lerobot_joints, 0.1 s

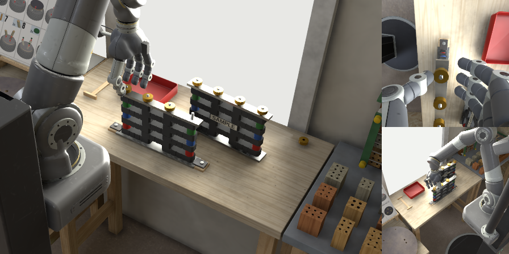R joints 11 25 34 120 -33 48 19, 491 137 1021, 0 0 -100, 100 7 0, 41, tips 0 -34 176, 30 30 178, 0 31 178, -30 30 178. Torso joints 846. Base. Camera -554 -716 1975, 66 40 -63, 56 -83 6
{"j1.pos": 11.4, "j2.pos": 24.6, "j3.pos": 33.6, "j4.pos": 120.0, "j5.pos": -33.3, "j6.pos": 48.0, "j7.pos": 19.2, "grip.pos": 27, "thumb_x.pos": 0.0, "thumb_y.pos": -33.8, "thumb_z.pos": 175.8, "index_x.pos": 30.3, "index_y.pos": 30.5, "index_z.pos": 178.0, "middle_x.pos": 0.0, "middle_y.pos": 30.7, "middle_z.pos": 178.0, "ring_x.pos": -30.3, "ring_y.pos": 30.1, "ring_z.pos": 177.7, "t1.pos": 846.5, "forward.pos": 0.0, "left.pos": 0.0, "turn_left.pos": 0.0}

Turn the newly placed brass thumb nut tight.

{"j1.pos": 7.7, "j2.pos": 27.8, "j3.pos": 32.7, "j4.pos": 115.0, "j5.pos": -35.0, "j6.pos": 50.6, "j7.pos": 20.8, "grip.pos": 26, "thumb_x.pos": 0.0, "thumb_y.pos": -32.7, "thumb_z.pos": 175.6, "index_x.pos": 30.3, "index_y.pos": 29.8, "index_z.pos": 177.9, "middle_x.pos": 0.0, "middle_y.pos": 30.7, "middle_z.pos": 178.0, "ring_x.pos": -30.3, "ring_y.pos": 30.2, "ring_z.pos": 177.6, "t1.pos": 846.4, "forward.pos": 0.0, "left.pos": 0.0, "turn_left.pos": 0.0}
